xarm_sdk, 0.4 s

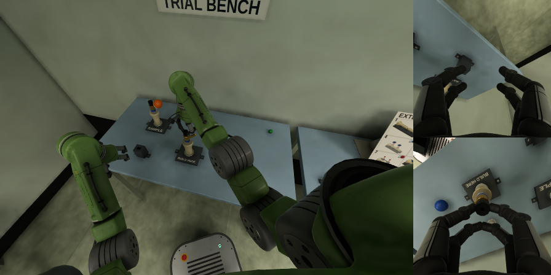R 594 -61 1022, 1 0 -100, 84 55 1, 18, tips 19 -16 145, 18 18 145, -18 4 139, -18 -5 140. L 534 276 1000, 42 7 -91, -17 99 0, 59, tips 18 38 147, 18 -37 147, -18 -38 147, -18 38 146. Base. Head -15 52. Camera 107 -19 1579, 59 -16 -79, -26 -97 0
right.set_servo_cartesian([593.7, -60.7, 1022.1, 179.6, 0.3, 123.1])
right.set_gripper_position(120)
right.move_thumb(19.1, -15.8, 144.7)
right.move_index(18.4, 18.0, 145.4)
right.move_middle(-18.4, 3.7, 139.4)
right.move_ring(-18.4, -4.9, 140.4)
left.set_servo_cartesian([534.1, 275.8, 999.6, -179.7, 25.1, -170.1])
left.set_gripper_position(399)
left.move_thumb(18.2, 37.7, 146.6)
left.move_index(18.4, -37.4, 147.1)
left.move_middle(-18.4, -37.8, 146.5)
left.move_ring(-18.4, 37.7, 146.5)
base.move(0.0, 0.0, 0.0)
head.move(-15.0, 51.8)

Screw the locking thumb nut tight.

right.set_servo_cartesian([586.4, -63.5, 1022.4, 179.6, 0.3, 98.2])
right.set_gripper_position(23)
right.move_thumb(18.9, 26.1, 113.6)
right.move_index(18.4, -38.5, 95.4)
right.move_middle(-18.4, -36.1, 102.7)
right.move_ring(-18.4, 36.4, 102.4)
left.set_servo_cartesian([534.1, 275.9, 999.8, -179.7, 25.1, -170.1])
left.move_thumb(18.2, 37.3, 146.6)
left.move_index(18.4, -37.8, 147.1)
left.move_middle(-18.4, -37.9, 146.5)
left.move_ring(-18.4, 37.1, 146.6)
base.move(0.1, 0.0, 0.0)
head.move(-14.9, 51.8)
